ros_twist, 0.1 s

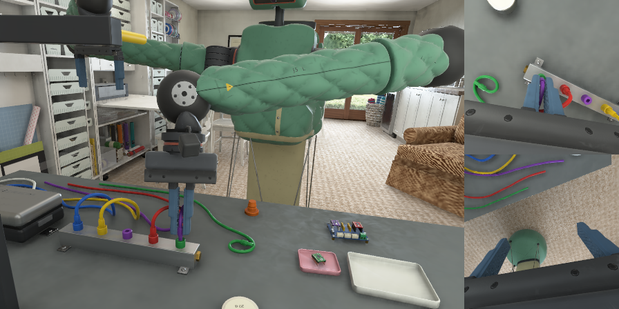R 651 -353 259, 0 0 -100, 0 -100 0, 110. L 921 32 64, 25 9 -96, 35 -94 0, 8. Camera 1301 242 316, -91 -30 -28, -33 94 4

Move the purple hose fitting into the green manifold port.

right_twist: {linear: {x: -0.004, y: 0.002, z: 0.003}, angular: {x: 0.00, y: 0.00, z: 0.00}}
right_gripper: {position: 0.110}
left_twist: {linear: {x: -0.002, y: 0.001, z: -0.029}, angular: {x: 0.00, y: 0.00, z: 0.00}}
left_gripper: {position: 0.000}
